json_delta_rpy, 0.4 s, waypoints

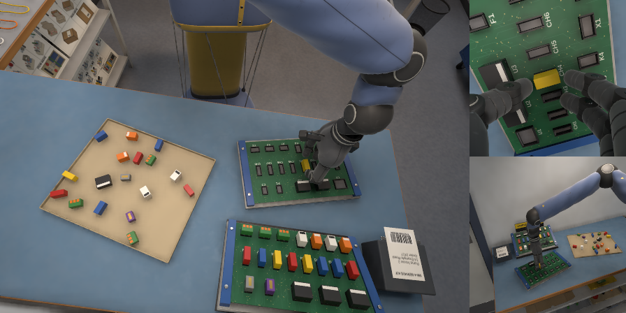R 744 187 62, -8 1 -100, -94 33 8, 35, tips 0 -30 177, 15 28 178, -15 27 178. Camera 986 -111 657, -42 13 -90, 12 99 9

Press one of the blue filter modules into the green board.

{"arm": {"position": {"x": 1.8, "y": -16.1, "z": 33.4}, "rotation": {"roll": -0.2, "pitch": 0.0, "yaw": -0.7}, "grip": 0.25, "thumb": {"thumb_x": 0.0, "thumb_y": -2.1, "thumb_z": -0.1}, "index": {"index_x": 0.0, "index_y": 2.0, "index_z": 0.0}, "middle": {"middle_x": 0.0, "middle_y": 3.0, "middle_z": 0.0}}}
